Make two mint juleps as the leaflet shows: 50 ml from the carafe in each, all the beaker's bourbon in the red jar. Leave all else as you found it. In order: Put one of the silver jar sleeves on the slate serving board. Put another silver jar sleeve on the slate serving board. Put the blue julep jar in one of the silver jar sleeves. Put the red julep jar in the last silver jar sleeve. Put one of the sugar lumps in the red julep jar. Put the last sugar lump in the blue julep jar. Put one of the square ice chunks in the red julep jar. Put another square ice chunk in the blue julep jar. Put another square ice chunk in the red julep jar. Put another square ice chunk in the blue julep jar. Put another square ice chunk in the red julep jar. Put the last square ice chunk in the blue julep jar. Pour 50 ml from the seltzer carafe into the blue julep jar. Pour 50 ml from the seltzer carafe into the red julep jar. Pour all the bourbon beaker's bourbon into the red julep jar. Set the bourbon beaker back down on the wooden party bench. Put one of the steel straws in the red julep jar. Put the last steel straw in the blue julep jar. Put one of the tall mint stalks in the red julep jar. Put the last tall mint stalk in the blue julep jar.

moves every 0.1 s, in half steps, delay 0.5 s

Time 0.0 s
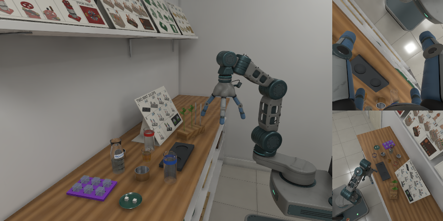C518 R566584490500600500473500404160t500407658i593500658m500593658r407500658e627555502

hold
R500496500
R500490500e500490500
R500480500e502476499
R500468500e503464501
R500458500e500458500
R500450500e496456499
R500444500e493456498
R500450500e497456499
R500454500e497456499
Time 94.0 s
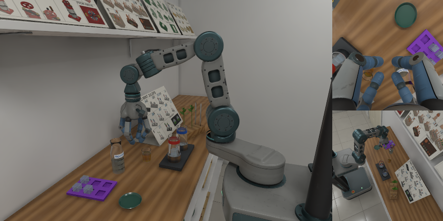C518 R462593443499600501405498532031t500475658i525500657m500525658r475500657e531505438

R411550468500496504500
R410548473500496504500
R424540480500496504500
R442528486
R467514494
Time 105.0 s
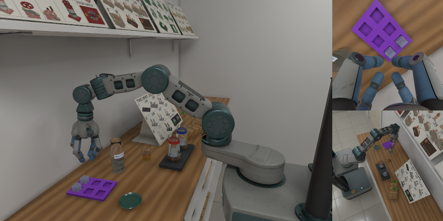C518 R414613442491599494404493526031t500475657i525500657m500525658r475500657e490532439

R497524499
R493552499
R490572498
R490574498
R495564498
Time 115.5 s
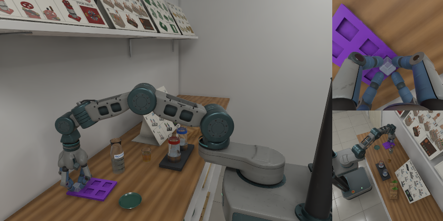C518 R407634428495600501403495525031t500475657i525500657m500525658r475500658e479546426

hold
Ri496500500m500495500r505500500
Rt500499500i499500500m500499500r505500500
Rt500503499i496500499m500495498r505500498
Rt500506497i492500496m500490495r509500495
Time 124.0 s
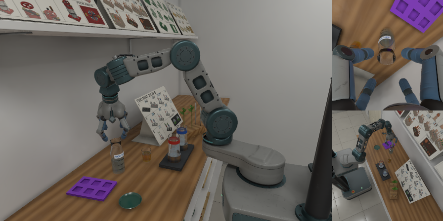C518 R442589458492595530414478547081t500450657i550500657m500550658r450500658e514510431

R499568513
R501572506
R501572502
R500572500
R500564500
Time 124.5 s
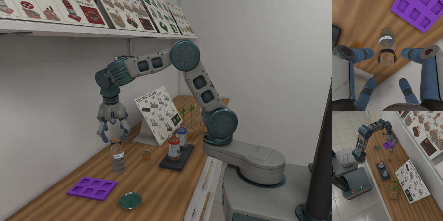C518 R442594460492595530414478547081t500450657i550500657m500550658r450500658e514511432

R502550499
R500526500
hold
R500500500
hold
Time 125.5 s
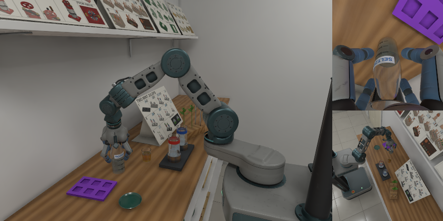C518 R442616461492595530414478547081t500450657i550500657m500550658r450500658e507516434

Rt500505500i495500500m500495500r505500500
Ri495500500m500495500r505500500
Rt500504500i495500500m500495500r505500500
Rt500504500i495500500m500495500r505500500
Rt500504500i495500500m500495500r505500500
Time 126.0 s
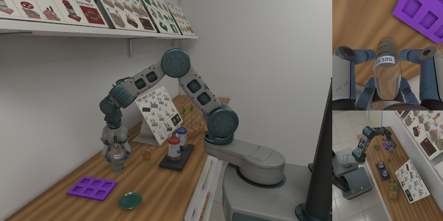C518 R442616461492595530414478547071t500455657i545500658m500545658r455500658e507516434

Rt500499500i495500500m500495500r505500500
Rt500499500i499500500m500498500r505500500
Rt500505499i492500498m500492498r508500498
Rt500517495i476500491m500477491r523500491
Rt500526490i463500482m500463482r536500482
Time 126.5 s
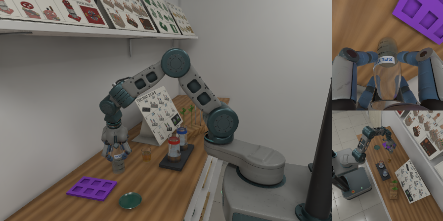C518 R442616461492595530414478547058t500461657i539500658m500538658r462500658e507516434

Rt500527488i459500478m500460478r540500478
Rm500461479r538500479
hold
hold
hold
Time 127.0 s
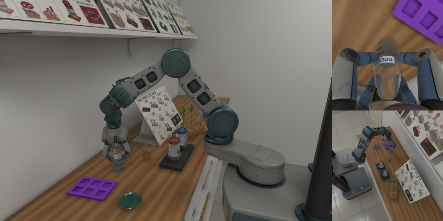C518 R442616460492595530414478547053t500463657i537500657m500535657r465500657e507516434

R500484500
R500470500
R500464500498504501500
R505466502496508502500
R510468509494514502500
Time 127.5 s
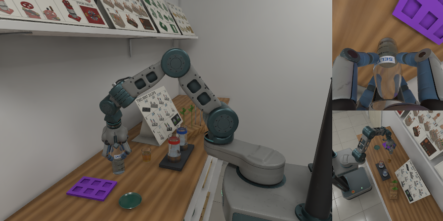C518 R442616460492595529414478547052t500464657i536500657m500535657r466500657e507516434

R517466515490518502500
R526464521487522505500
R534464529484526509500
R542464532481530510500e559482542
R546464537479532511500
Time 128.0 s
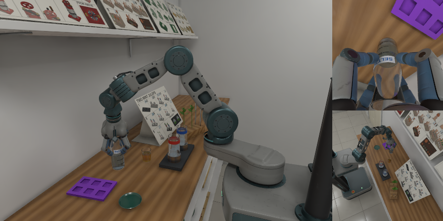C518 R443609461493596528417479552052t500464657i536500657m500535657r466500657e511514435

R549466538478530514500
R550468535478528516500
R550470535477528516500
R551472537475528517500
R551474537475528517500
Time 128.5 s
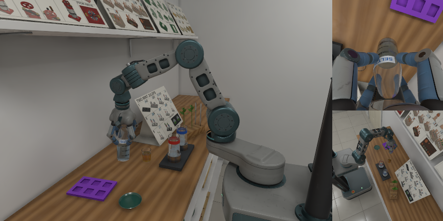C518 R452600468490598515434482573052t500464657i536500657m500535657r466500657e524509444

R550474535475528517500
R550476535475526517500
R552480535474526515500
R553484534474526515500
R553488534474528515500
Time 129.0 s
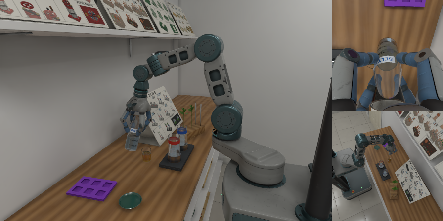C518 R465593477477597500458491590052t500464657i536500657m500535657r466500657e543505451

R552492536474528515500
R552498536474528515500
R552502536475528513500i460501478m501462479r537501480
R553502534475528513500
R552506535477530512500
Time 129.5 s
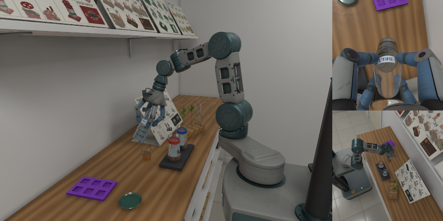C518 R478588485462591486482507598052t500464657i536500657m500535657r466500657e557504456

R552510535476530510500
R548514532478530509500
R544520531480530509500
R536524524483528507500i460501478m501462479r537501480
R528526519485524506500i460501478m501462479r537501480
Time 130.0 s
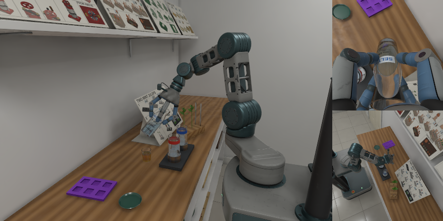C518 R491588494446582479505528596052t500464657i536500657m500535657r466500657e566504463

R517526510488518503500i460501478m501462480r537501481
R509524505492514501500i460501478m501462480r537501481
R503524501496508502500i460501478m501462480r537501481
R502524499i460501478m501462480r537501481
R503514501i460501478m501462480r537501481
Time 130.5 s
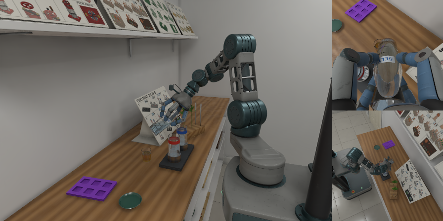C518 R501594502436574481527544586052t500464657i536500657m500535657r466500657e572505469

R502504499i460501478m501462480r537501481
Ri460501478m501462480r536501481
Ri460501478m501462480r536501481
Ri460501478m501462480r536501481
R499500498498500505500i460501478m501462480r536501481
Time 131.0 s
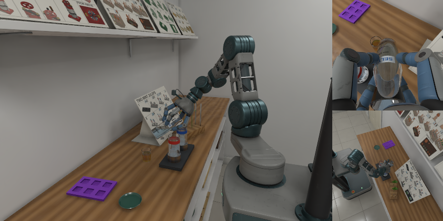C518 R503600502434573483532548582052t500464657i536500657m500535657r466500657e572507472

R499502498497500512500i460501478m502462480r536502481
R503502501495500519500i460502478m502462480r536502481
R503498501493500520500i459502478m502462480r536502481
R503496501493500520500i459502478m502462480r536502481
R502494499494500522500i459502478m502462480r536502481
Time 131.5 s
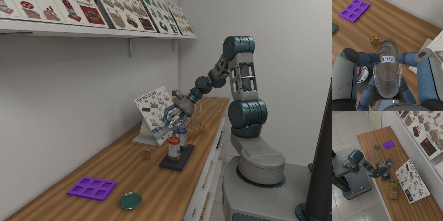C518 R502600502433572483531548582052t500464657i536500657m500535657r466500657e572507472

R503494501494500522500i459502478m502462480r536502481
R503494501494500522500i459502478m502462480r536502481
R503494501495500519500i459502478m502462480r536502481
R504492500494500518500i459502478m502462480r536502481
R504492498495500515500i459502478m502462480r536502481
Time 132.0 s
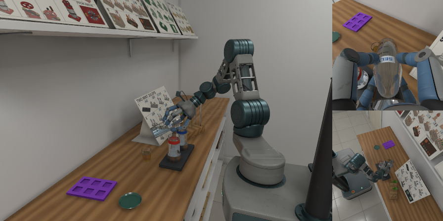C518 R502600502422559479522557579052t500464657i536500657m500535657r466500657e576511481

Ri459502478m502462480r536502481
R500498500500500504500i459502478m502462480r536502481
R500498500i459502478m502462480r536502481
R500498500499500503500i459502478m502462480r536502481
R502498499i459502478m502462480r536502481
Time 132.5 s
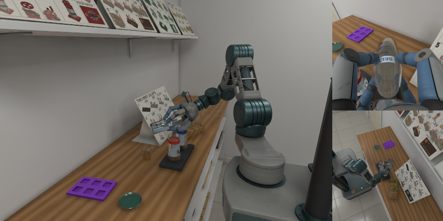C518 R503598502413545477512563577052t500464657i536500657m500535657r466500657e580516489

Ri459502477m502462479r536502481
R502498499499500503500i459502477m502462479r536502481
Ri459502477m502462479r536502481
Ri459502478m502462480r536502481
R500496500499500503500i459502478m502462480r536502481
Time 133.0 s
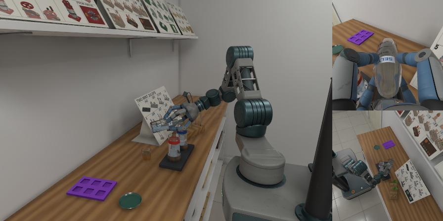C518 R503598502413543477511564576052t500464657i536500657m500535657r466500657e580517490

Ri459502477m502462479r536502481
R500498500499500503500i459502477m502462479r536502481
R500498500i459502477m502462479r536502481
R500498500501500502500i459502477m502462479r536502481
R502498499500500504500i459502477m502462479r536502481
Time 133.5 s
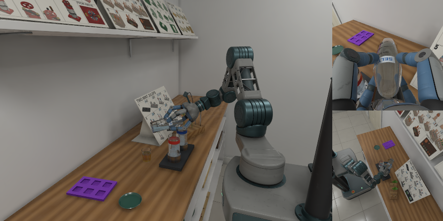C518 R503597502412541477510564576052t500464657i536500657m500535657r466500657e580517490

R502498499i459502477m502462479r536502481
Ri459502477m502462479r536502481
Ri459502477m502462479r536502481
R500496500499500503500i459502477m502462479r536502481
Ri459502477m502462479r536502481
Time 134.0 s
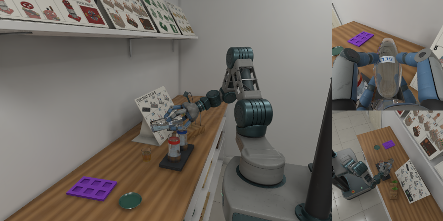C518 R503597502411540477509565576052t500464657i536500657m500535657r466500657e581518491

R502498499499500503500i459502477m502462479r536502481
Ri459502477m502462479r536502481
R502498499499500503500i459502477m502462479r536502481
Ri459502477m502462479r536502482
R500498500i459502477m502462479r536502482
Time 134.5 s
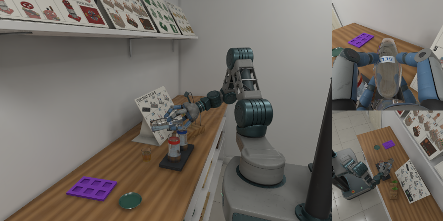C518 R503597502411538476508565575052t500464657i536500657m500535657r466500657e581519492

R500498500501500502500i459502477m502462479r536502482
R500498500500500504500i459502477m502462479r536502482
Ri459502477m502462479r536502482
R502498499i459502477m502462479r536502482
R502496499499500503500i459502477m502462479r536502482
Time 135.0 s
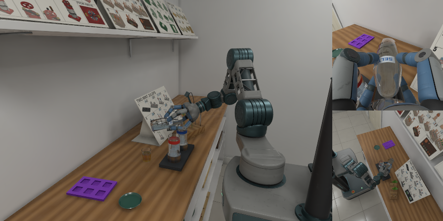C518 R503597502410537476507566575052t500464657i536500657m500535657r466500657e581519493

Ri459502477m502461479r536502482
R500500500501500497500t500525489i459502477m502461479r536503482
R497506499505500487500i459502477m502461479r536503482
R494508496508500477500i459502477m502461479r535503482
R494510496508500473500i459502477m502461479r535503482
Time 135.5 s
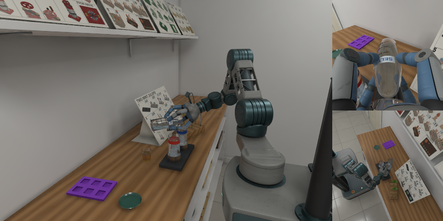C518 R503596502409535476506566575052t500464657i536500657m500535657r466500657e582520493

R495508498508500473500i459502477m502461479r535503482
R498506501506500473500i459502477m503461479r535503482e485472454
R498502501506500478500i459502477m503461479r535503482
Ri459502477m503461479r535503482
Ri459502477m503461479r535503482
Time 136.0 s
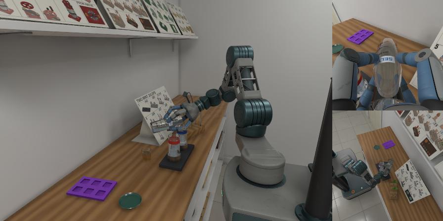C518 R503599502416551478516561578052t500464657i536500657m500535657r466500657e579515487

Ri459502476m503461479r535503482
Ri459503476m503461479r535503482
Ri459503476m503461479r535503482
Ri459503477m503461479r535503482
Ri459503477m503461479r535503482
